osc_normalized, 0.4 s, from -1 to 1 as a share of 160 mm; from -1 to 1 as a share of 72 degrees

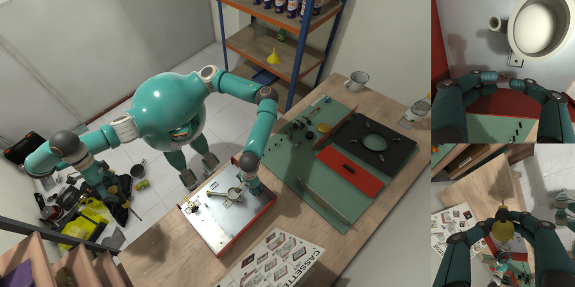R 362 -370 299, 34 -2 -94, -91 23 -34, 22, tips 0 -21 144, 12 16 146, -12 20 146. L 559 54 48, 0 1 -100, -99 -16 0, 16, tips 0 17 129, 12 -16 131, -12 -16 130. Base. Camera 836 -185 972, -50 24 -83, 60 79 -13

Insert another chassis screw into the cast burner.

[0.000, 0.000, 0.000, 0.000, 0.000, 0.000, 0.88, 0.000, 0.000, 0.000, 0.000, 0.000, 0.000, 0.000, 0.000, 0.000, 0.001, 0.000, -0.025, 0.000, 0.000, 0.000, 0.74, 0.000, 0.000, 0.000, 0.000, 0.000, 0.000, 0.000, 0.000, 0.000, 0.000, 0.000, 0.000]
